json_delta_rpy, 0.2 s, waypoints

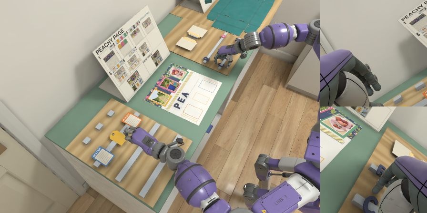R 568 -298 28, 0 1 -100, 100 0 0, 29, tips 14 16 124, 15 77 126, 6 43 74, -10 40 66. L 695 357 104, 71 1 -71, -71 -1 -71, 20, tips 15 -30 125, 24 -65 125, 6 -65 125, -10 -40 66. Base. Camera 364 666 947, 30 -48 -82, -85 -53 0

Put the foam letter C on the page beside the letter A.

{"right": {"position": {"x": 0.0, "y": -0.1, "z": 0.2}, "grip": 0.23, "thumb": {"thumb_x": 1.0, "thumb_y": 5.0, "thumb_z": 0.0}, "index": {"index_x": 0.0, "index_y": -5.0, "index_z": 0.0}, "middle": {"middle_x": 0.0, "middle_y": 0.0, "middle_z": 0.1}, "ring": {"ring_x": 0.0, "ring_y": 0.0, "ring_z": -0.5}}, "left": {"position": {"x": 0.0, "y": 0.0, "z": -0.1}, "thumb": {"thumb_x": 0.1, "thumb_y": 0.7, "thumb_z": 0.1}, "ring": {"ring_x": 0.0, "ring_y": 0.0, "ring_z": 0.1}}}
